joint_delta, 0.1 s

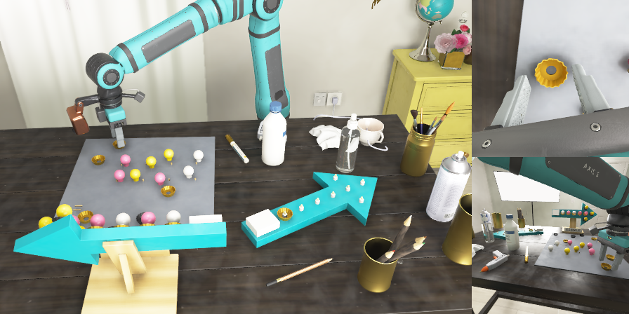R joints 35 4 101 0 75 8, 577 -357 36, 0 0 -100, 68 73 0, 50. Camera 1551 369 834, -75 -27 -60, -33 94 0

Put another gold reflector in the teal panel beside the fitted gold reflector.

R498499501500500502500
